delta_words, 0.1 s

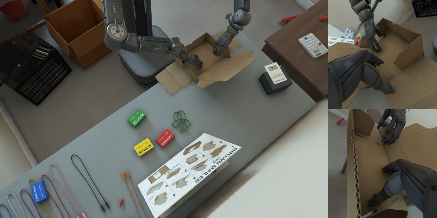R 171 1147 680, 3 100 -1, 100 -3 -7, 81, tips 13 -10 103, 17 88 105, 3 90 105, -10 90 102, -24 87 86. L 327 1109 762, 3 100 -3, 76 0 64, 70, tips 13 3 105, 17 -79 107, 4 -81 106, -11 -84 102, -24 -83 88. Base. Camera 1939, 1 94 33, 100 -1 0

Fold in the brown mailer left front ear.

R left 1 down 7 tipaway 0t500502500i500501500m500499501r500500500 L right 3 up 1 near 3 tipaway 0 close 3t500499500i500496499m500502500r500504500l500502501
